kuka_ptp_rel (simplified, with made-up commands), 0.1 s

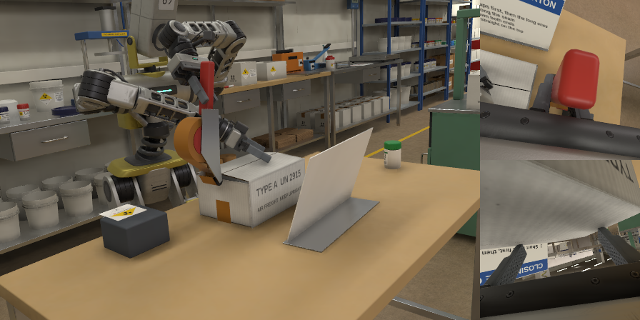R joints 101 15 -115 98 -133 20 60, 489 128 144, 40 72 -56, -88 48 0, 110. L joints 123 -7 -104 64 -92 78 91, 561 -83 333, 65 5 -76, 27 -95 17, 22. Torso joints 350. Base. Camera 1532 -648 455, -81 54 -24, 57 82 -7

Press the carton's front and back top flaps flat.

R: PTP_REL {A1 -0.43, A2 0.06, A3 0.19, A4 0.01, A5 -0.42, A6 0.20, A7 0.03}
L: PTP_REL {A1 0.03, A2 0.03, A3 0.01, A4 0.06, A5 0.00, A6 0.01, A7 0.03}
L: GRIP(1.2)
